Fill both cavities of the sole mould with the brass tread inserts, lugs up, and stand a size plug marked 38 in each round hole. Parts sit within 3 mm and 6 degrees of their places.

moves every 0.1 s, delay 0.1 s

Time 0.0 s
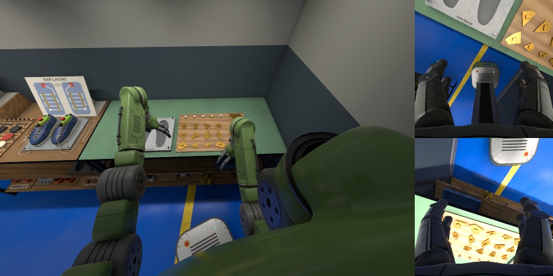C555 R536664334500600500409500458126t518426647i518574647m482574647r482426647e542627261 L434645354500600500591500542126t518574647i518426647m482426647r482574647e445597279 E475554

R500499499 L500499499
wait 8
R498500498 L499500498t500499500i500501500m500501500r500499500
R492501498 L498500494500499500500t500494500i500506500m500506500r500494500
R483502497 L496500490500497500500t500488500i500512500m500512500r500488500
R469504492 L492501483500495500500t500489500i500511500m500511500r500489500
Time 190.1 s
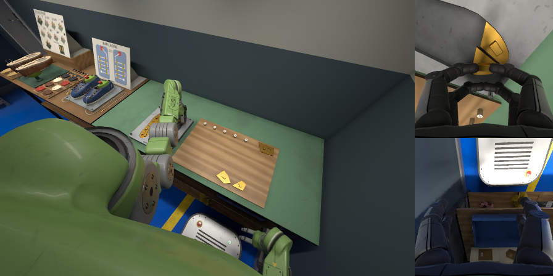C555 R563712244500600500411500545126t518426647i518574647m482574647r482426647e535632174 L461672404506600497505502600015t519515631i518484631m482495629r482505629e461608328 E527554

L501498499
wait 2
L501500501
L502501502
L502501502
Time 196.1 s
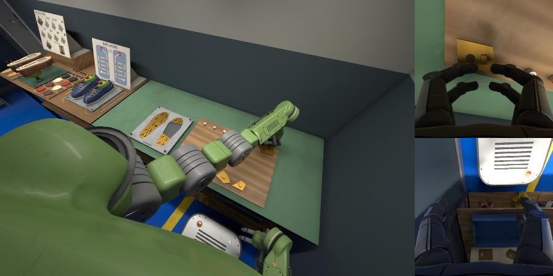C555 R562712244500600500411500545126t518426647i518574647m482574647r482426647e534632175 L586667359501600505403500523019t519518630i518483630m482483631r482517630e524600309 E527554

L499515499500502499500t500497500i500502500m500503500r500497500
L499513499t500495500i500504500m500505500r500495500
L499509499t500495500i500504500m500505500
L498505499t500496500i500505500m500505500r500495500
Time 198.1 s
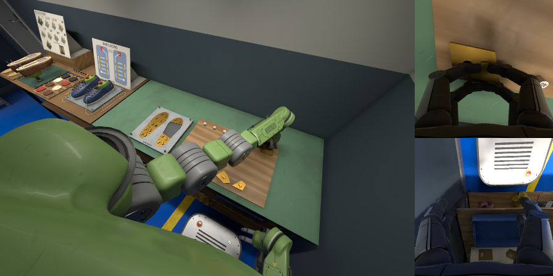C555 R562712244500600500411500545126t518426647i518574647m482574647r482426647e534632175 L585674359501600504403500524007t519511630i518489630m482495629r482505629e524600310 E527554

L486472503
L474477505500501500500
L463487507500502500500
L451494511500503500500
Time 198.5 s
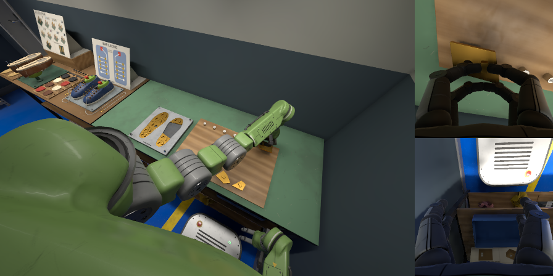C555 R562712244500600500411500545126t518426647i518574647m482574647r482426647e534632174 L580665360502600505403501525007t519511630i518489631m482495629r482505629e518606308 E527554

L443497513499503500500
L439499513499503500500
L439499513499503500500
L439498513499503500500
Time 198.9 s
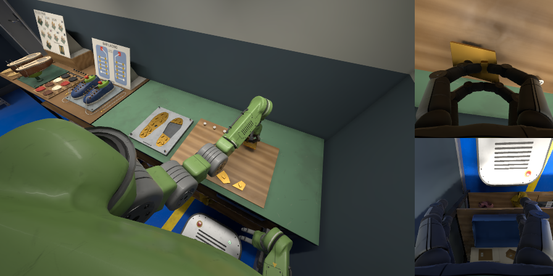C555 R562712244500600500411500545126t518426647i518574647m482574647r482426647e534632174 L557664365503600505404502529007t519511630i518489631m482495629r482505629e504618306 E527554

Re501501500 L439498514500503500500e468506498
L439499514500503501500
L438499514499503501500
L439498514499503500500
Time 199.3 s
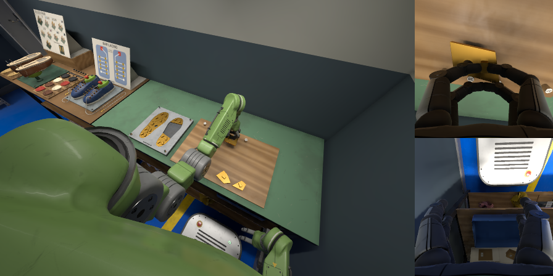C555 R562712244500600500411500545126t518426647i518574647m482574647r482426647e534632174 L531664371504600505406502534007t519511630i518489631m482495629r482505629e489622305 E527554

L439499513499504500500
L439499513500504500500
L439498513500503500500
L440498513499503500500
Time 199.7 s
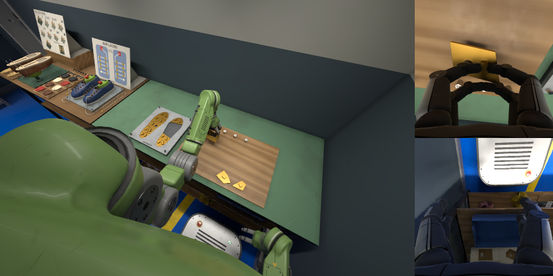C555 R562712244500600500411500545126t518426647i518574647m482574647r482426647e534632174 L505664377505600504408503539007t519511630i518489631m482495629r482505629e478623304 E527554

L440499513499503501500
L440498513500503501500
L439498513500503500500
L440498513500503500500
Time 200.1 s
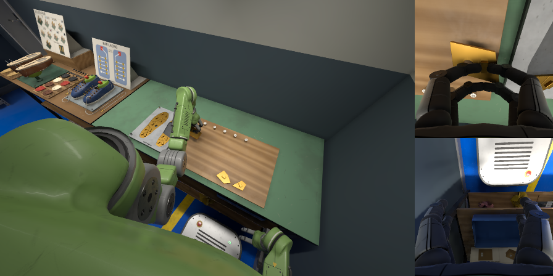C555 R563712244500600500411500545126t518426647i518574647m482574647r482426647e534632174 L479664383506600503410504543007t519511630i518489631m482495629r482505629e468622307 E527554

L441498512500503500500
L446498511500503500500
L453498510
L465500507500501501500
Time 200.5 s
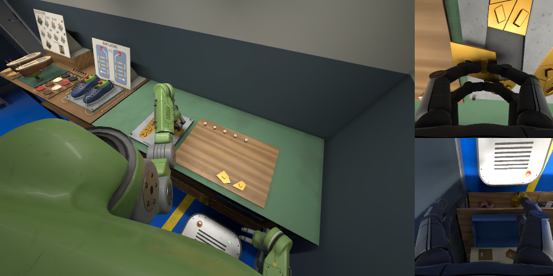C555 R563712244500600500411500545126t518426647i518574647m482574647r482426647e535632174 L454664388507600502412506547007t519512630i518489631m482495629r482505629e458618312 E527554

L477502504500501501500
L489505501
L497506499
L500504498i500522484
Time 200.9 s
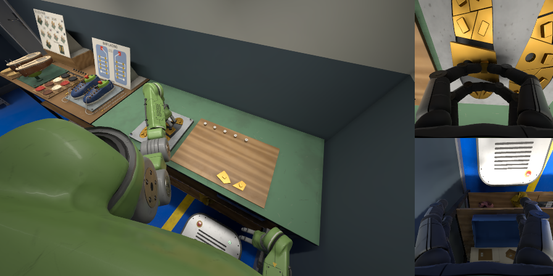C555 R563712244500600500411500545126t518426647i518574647m482574647r482426647e535632174 L442667391507600501413506549007t519512630i518489631m482495629r482505629e454617315 E527554

hold
hold
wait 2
L501497499
L502497498
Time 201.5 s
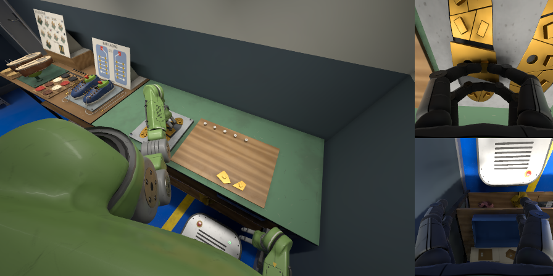C555 R563712244500600500411500545126t518426647i518574647m482574647r482426647e535632174 L442668391507600502413505548007t519512630i518489631m482495629r482505629e454618315 E527554

L502497498
hold
hold
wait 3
L501502498
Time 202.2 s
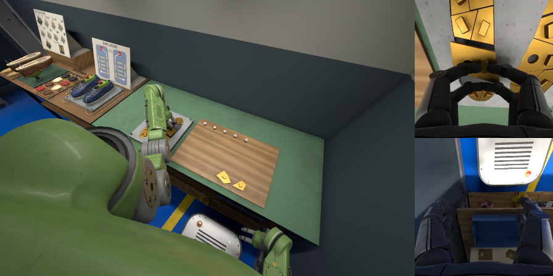C555 R563712244500600500411500545126t518426647i518574647m482574647r482426647e535632174 L443668391507600502413505548007t519512630i518489631m482495629r482505629e454618315 E527554

L501506498
L501508499
L501505499
L501502498
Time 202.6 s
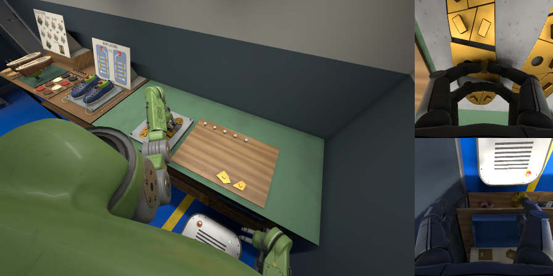C555 R563712244500600500411500545126t518426647i518574647m482574647r482426647e535632174 L443671391507600502413505548007t519512630i518489631m482495629r482505629e454619315 E527554

hold
L500498499
L500498499
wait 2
L499499496500499500500
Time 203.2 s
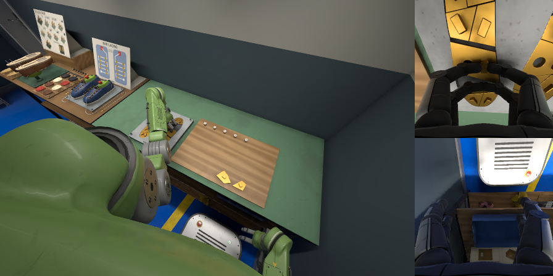C555 R563712244500600500411500545126t518426647i518574647m482574647r482426647e535632174 L443672391507600502413505548007t519512630i518489631m482495629r482505629e454619315 E527554

L498500494
L499501495
L500501498t500490494i500518488m500515490r500485491
Lt500496498i500507496m500506497r500494497
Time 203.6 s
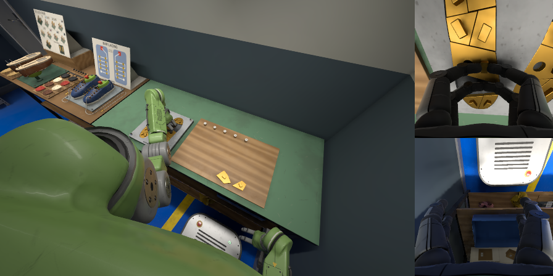C555 R563712244500600500411500545126t518426647i518574647m482574647r482426647e535632174 L442673389507600502412505548007t519512630i518489631m482495629r482505629e454620313 E527554

Lt500501500i500500501m500500501r500500501
Lt500501500i500499500m500499500r500501500
Lt500502499i500498499m500499499r500502499
Lt500502499i500498499m500498499r500502499
Lt500505500i500495500m500494500r500506500
Lt500503501i500496500m500492501r500507501
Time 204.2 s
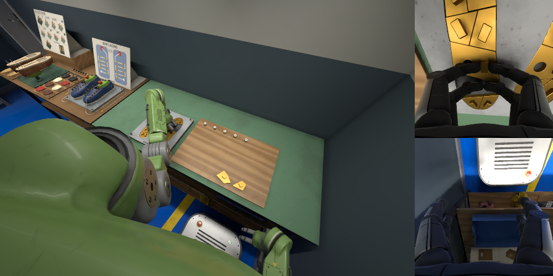C555 R563712244500600500411500545126t518426647i518574647m482574647r482426647e535632175 L442673390507600502412505548013t519515630i518486631m482492630r482508629e454620314 E527554

Lt500501501i500498500r500506501
Lt500499500
L500498499i500501500m500498500
L501494499r500501500
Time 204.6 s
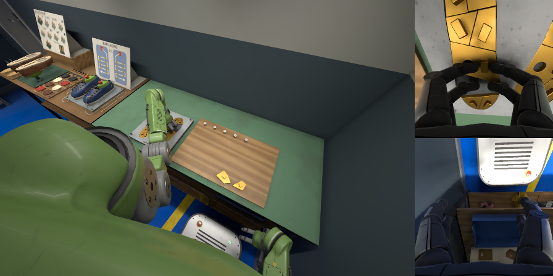C555 R563712244500600500411500545126t518426647i518574647m482574647r482426647e535632175 L442673390507600502412505548018t519517631i518483631m482485631r482515630e454620314 E527554

L502488497t500502500i500498500m500497500r500503500
L508483492500502500500t500505500i500495500m500494500r500506500
L517482485500503500500
L529488476500505500500r500504500
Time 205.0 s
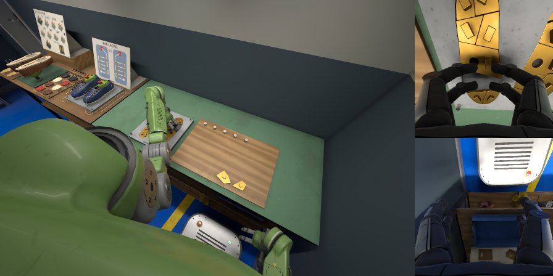C555 R563712244500600500411500545126t518426647i518574647m482574647r482426647e535632174 L444668388507600502413505549023t519520631i518481631m482481631r482519630e455619313 E527554

L539495468500508500500
L548499461500510501500
L553500456500511501500
L555500454499511500500
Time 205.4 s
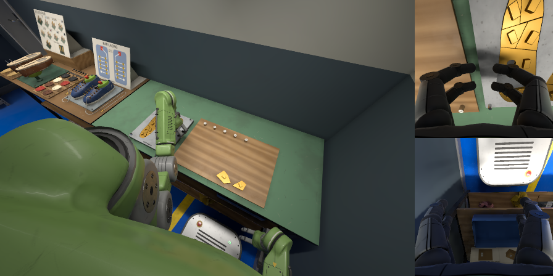C555 R563712244500600500411500545126t518426647i518574647m482574647r482426647e535632175 L462666374505600503419503559027t519521630i518479631m482479631r482521630e461624300 E527554

L555500454499511500500
L555500454499511500500
L554501454499511500500
L554501455499511499500
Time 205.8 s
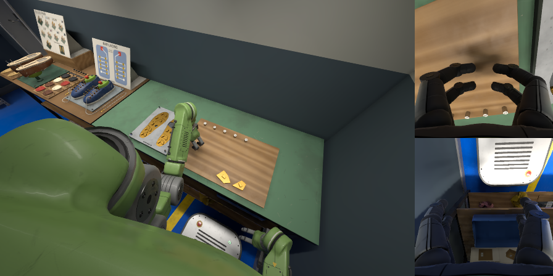C555 R563712244500600500411500545126t518426647i518574647m482574647r482426647e535632175 L485666354504600502430502571027t519521630i518479631m482478631r482522630e468627283 E527554

Re499500500 L555500454500512499500e501498474
L555500454500512500500e500497478
L554501454499511500500
L554501454499511499500
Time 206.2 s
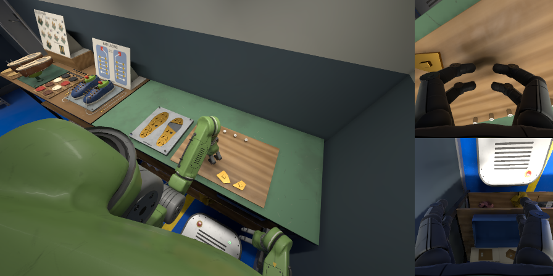C555 R563712244500600500411500545126t518426647i518574647m482574647r482426647e534632175 L509666335504600502443500582027t519521630i518479631m482478631r482522630e469628272 E527554

L553500454500511499500
L554500454500511499500
L552500456499511499500
L546500461499510499500
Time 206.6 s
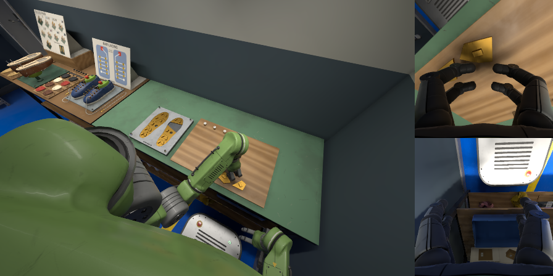C555 R563712244500600500411500545126t518426647i518574647m482574647r482426647e535632175 L532666316504600503457499590027t519521630i518479631m482478631r482522630e471629270 E527554

L538500467499508499500
L526500477500505499500
L515500486500503499500
L507500493499502499500
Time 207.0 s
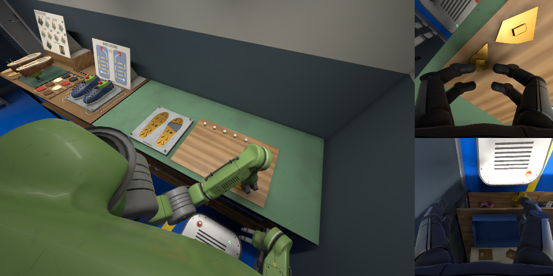C555 R562712244500600500411500545126t518426647i518574647m482574647r482426647e534632175 L546666304504600503466499594027t519521630i518479631m482478631r482522630e478629271 E527554

hold
hold
hold
hold
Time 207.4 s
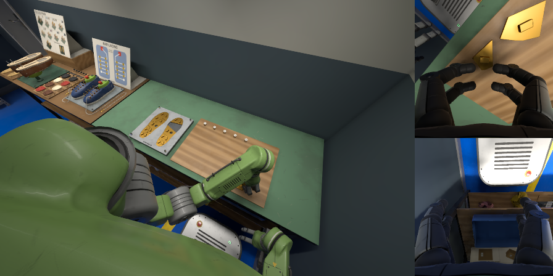C555 R562712244500600500411500545126t518426647i518574647m482574647r482426647e534632175 L547666302505600502468500595027t519521630i518479631m482478631r482522630e479629271 E527554

hold
L499501501
hold
L499500501
hold
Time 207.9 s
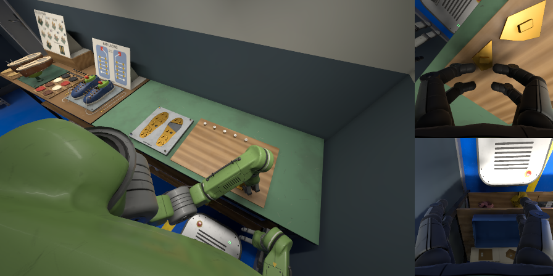C555 R562712244500600500411500545126t518426647i518574647m482574647r482426647e534632175 L547666303505600501468500595027t519521630i518479631m482478631r482522630e479630271 E527554

hold
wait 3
L500503500500501500500
L500507499500502500500
L500512499500502500500
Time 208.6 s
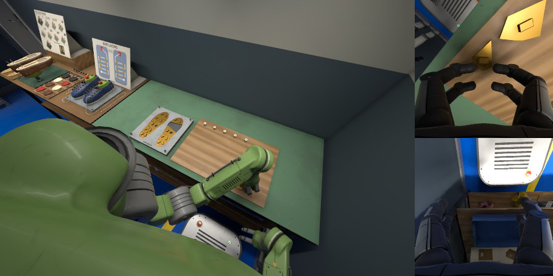C555 R562712244500600500411500545126t518426647i518574647m482574647r482426647e534632175 L547667303505600501468500595027t519521630i518479631m482478631r482522630e479630271 E527554

L500516499500502500500t500495500i500503500m500503500r500497500
L500514500t500493500i500506500m500505500r500495500
L499510500m500505500
L499506500i500506500m500505500r500495500
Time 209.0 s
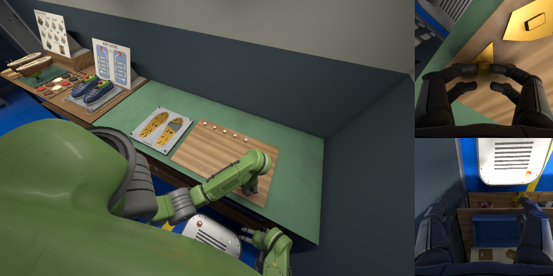C555 R562712244500600500411500545126t518426647i518574647m482574647r482426647e534632175 L548673303504600501471500596018t519516630i518482631m482482631r482518630e478633271 E527554

L499505500t500503500i500501499m500505500r500495500
Lm500505500r500495500
Lm500505500r500495500
Lm500505500r500495500
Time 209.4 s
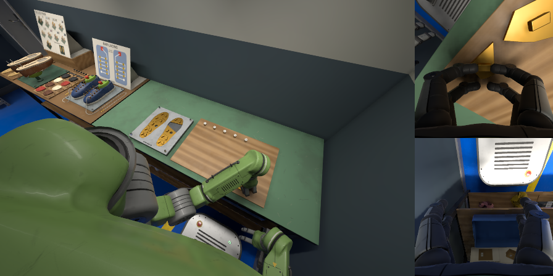C555 R562712245500600500411500545126t518426647i518574647m482574647r482426647e534632175 L548674303505600501470500596018t519518630i518484630m482487631r482513630e478633271 E527554

Li500499501m500505500r500495500
Lm500505500r500495500
Lm500505500r500495500
Lt500495499i500505498m500505497r500495497
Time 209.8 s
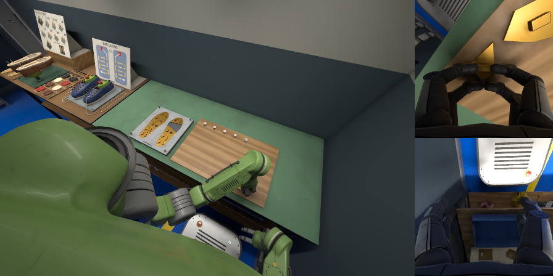C555 R562712244500600500411500545126t518426647i518574647m482574647r482426647e534632175 L548674303505600501470500596019t519518630i518483630m482493631r482507631e478633271 E527554

Lt500491496i500512494m500511492r500490492
Lt500488494i500517491m500515488r500485488
Lr500486490
L499500500t500489495i500518491m500515490r500485491
L499495500
L498488501
L495479504500498500500
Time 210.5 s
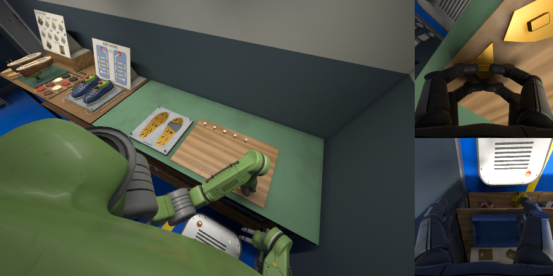C555 R562712244500600500411500545126t518426647i518574647m482574647r482426647e534632175 L547674303504600501471500596015t519515630i518485630m482495629r482505629e478633270 E527554

L490475510500495500500
L481480519500490500500
Re500500500 L472488529500485500500e489489501
L463495538500480500500e488492500
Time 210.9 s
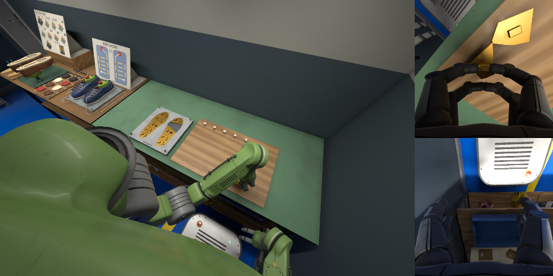C555 R562712244500600500411500545126t518426647i518574647m482574647r482426647e534632175 L543665307505600502463500593015t519515630i518485630m482495629r482505629e477629271 E527554

L456499545500476500500e489497502
L453500547500475501500e492500504
L452500547500474501500e495500508
L452499547500474501500e497499511
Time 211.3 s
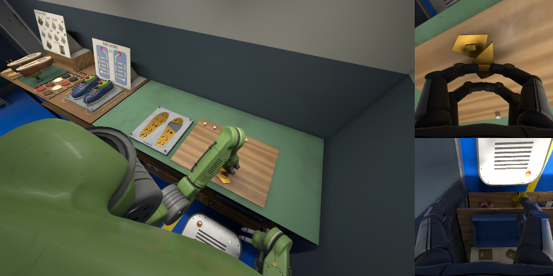C555 R563712244500600500411500545126t518426647i518574647m482574647r482426647e534632175 L525664326505600502434501575015t519515630i518485630m482495629r482505629e472628272 E527554

L451499547500474501500e498499515
L451499547501475501500e499498518
L451500546501475501500
L451499546501474500500
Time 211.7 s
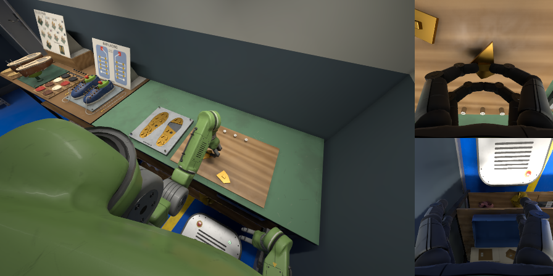C555 R562712244500600500411500545126t518426647i518574647m482574647r482426647e534632175 L504664346504600503411502545015t519515630i518485630m482495629r482505629e471627278 E527554

L451499546501474500500
L451499546501475501500
L451499545501475501500
L451498545501474501500
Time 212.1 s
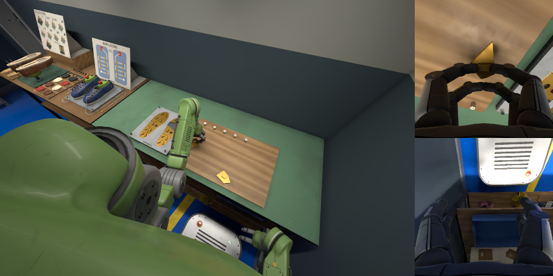C555 R563712244500600500411500545126t518426647i518574647m482574647r482426647e534632175 L483664366503600504400502509015t519515630i518485630m482495629r482505629e469626291 E527554

L451498544501474500500
L450498544501474500500
L452498542501475501500
L456497539501477501500
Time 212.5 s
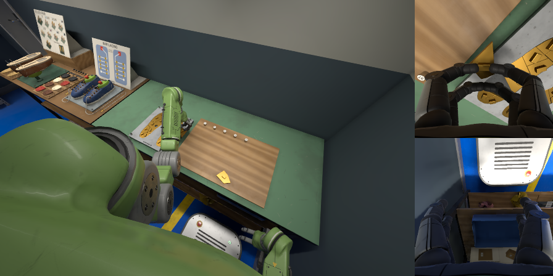C555 R563712244500600500411500545126t518426647i518574647m482574647r482426647e534632174 L461665385501600504405502470015t519515630i518485630m482495629r482505629e463623308 E527554

L461498534502480500500
L471502525502485500500
L481506516502489501500
L491508508
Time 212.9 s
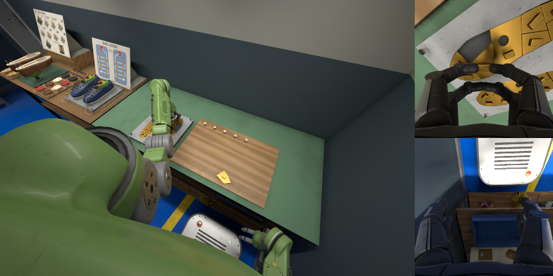C555 R563712244500600500411500545126t518426647i518574647m482574647r482426647e535632174 L444666399500600504417502444015t519515630i518485630m482495629r482505629e456616321 E527554

L498508502
L501504500501500500500
hold
hold
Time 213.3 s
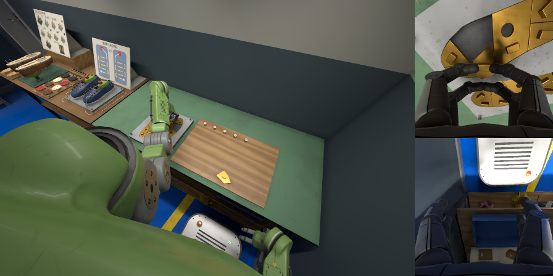C555 R563712244500600500411500545126t518426647i518574647m482574647r482426647e535632174 L442669402499600505420502440015t519515630i518485630m482495629r482505629e455616323 E527554

hold
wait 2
L502497498
hold
hold
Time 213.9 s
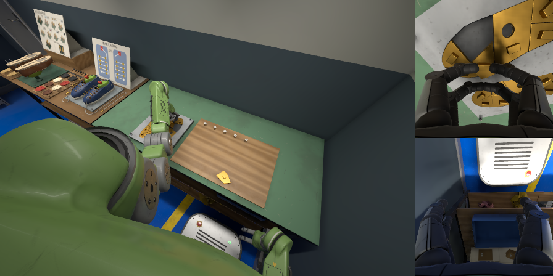C555 R563712244500600500411500545126t518426647i518574647m482574647r482426647e535632174 L442669402499600505420502440015t519515630i518485630m482495629r482505629e455616323 E527554

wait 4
L500500499
L499503499501501500500
L499505499
L500506499
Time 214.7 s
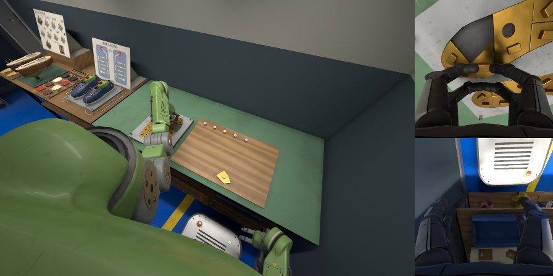C555 R563712244500600500411500545126t518426647i518574647m482574647r482426647e535632174 L442670402499600506420503440015t519515630i518485630m482495629r482505629e455617323 E527554

L499504500
L499503500
L499501500
L500500499
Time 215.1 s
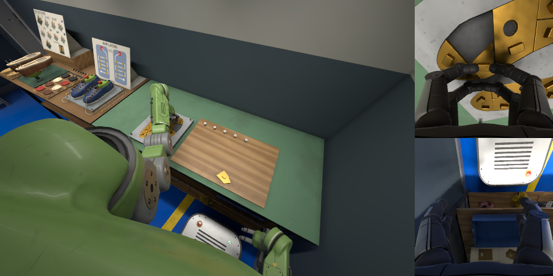C555 R563712244500600500411500545126t518426647i518574647m482574647r482426647e535632174 L441673402499600506420503440015t519515630i518485630m482495629r482505629e455617323 E527554

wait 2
Li501518490
Li501518490
L500499499t499491495i501514492m500512492r500489493
Lt500497499i500505498m500504498r500496498
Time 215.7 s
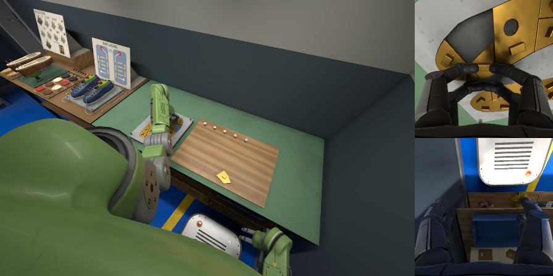C555 R563712244500600500411500545126t518426647i518574647m482574647r482426647e535632174 L441673402499600506420503441015t519515630i518485630m482495629r482505629e455617323 E527554

Lt500501500i500499500m500499500r500500501
Li500499500r500501500
Lt500502499i500499499m500499499r500502499
Lt500502499i500498499m500498499r500502499
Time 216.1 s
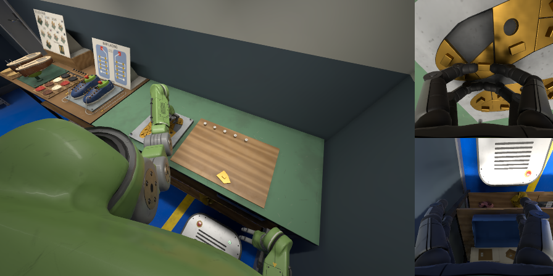C555 R563712244500600500411500545126t518426647i518574647m482574647r482426647e535632174 L441673402499600506420503440019t519517630i518482631m482493630r482507630e454617323 E527554

Lt500506501i500495500m500493500r500507500
Lt500505500i500494500m500489501r500512501
Lt500501500i500497500m500490501
Li500501500
hold
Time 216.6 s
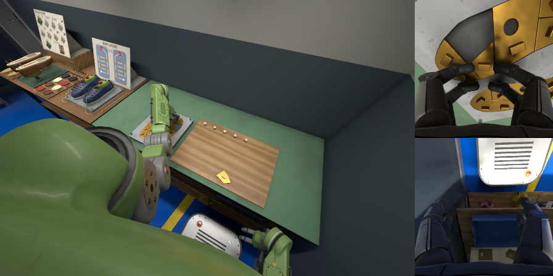C555 R563712244500600500411500545126t518426647i518574647m482574647r482426647e535632174 L441673402499600506420503440029t519522630i518477631m482483630r482517630e454617323 E527554

L501493498i500502500
L502487497t500497500i500502500m500502500r500498500
L507483491501500500500r500498500
L514482483501500501500t500494498i500506497m500507497r500494497
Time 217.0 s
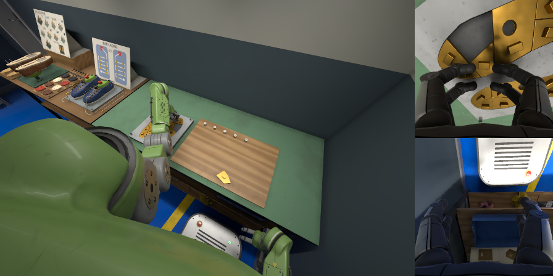C555 R563712244500600500411500545126t518426647i518574647m482574647r482426647e535632174 L441671402499600506420503441024t519520630i518480631m482481630r482519630e455617322 E527554

L524487473501500502500t499500500i500502500m500501500r500499500
L533495464501499502500t500497499i500506498m500506498r500494498
L541499455502499502500t500502502i500499502m500497502r500502502
L545499450502499502500t500501501i500499501
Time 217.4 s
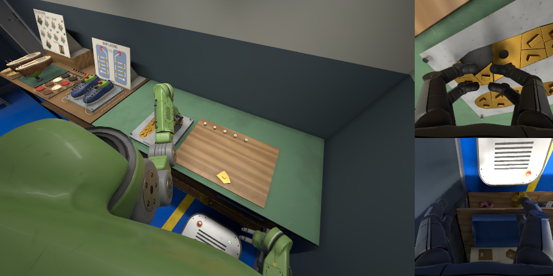C555 R563712244500600500411500545126t518426647i518574647m482574647r482426647e535632174 L451666391497600509420503440017t518516630i518484629m482485629r482515629e460624312 E527554

L546499448502499502500
L546500449501499503500
L546500449501499503500
L546500449501499502500
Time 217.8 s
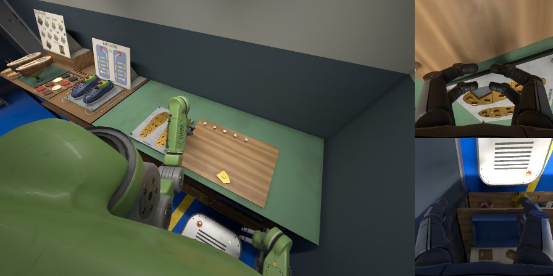C555 R563712244500600500411500545126t518426647i518574647m482574647r482426647e535632175 L470665371493599513421502439018t518517631i518483630m482483631r482517631e467632291 E527554

L546500448501499502500
L546500448501499502500
Re501500500 L546501449501500502500e496497469
Re500500500 L546500449502499502500e494490475
